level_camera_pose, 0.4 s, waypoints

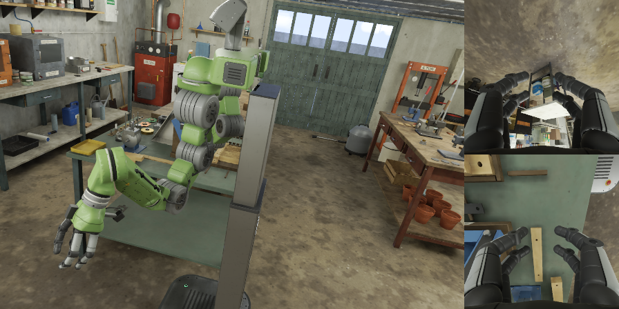R -159 701 1660, 0 100 0, -21 0 -98, 42, tips 18 -29 147, 18 29 147, -18 29 147, -18 -29 146. L -319 575 595, -33 91 -27, 61 -1 -79, 40, tips 19 28 146, 18 -28 146, -18 -28 146, -18 28 146. Base. Camera 833, 6 39 92, 99 -14 0
R460675665500600500479500402042t500500500i500500500m500500500r500500500 L420644399467591473561499421040t500500500i500500500m500500500r500500500 B500500500

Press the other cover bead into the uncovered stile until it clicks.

R461675665500600500479500402042t500500501 L421644399467590473561499421040i500501501m500501501 B532499500
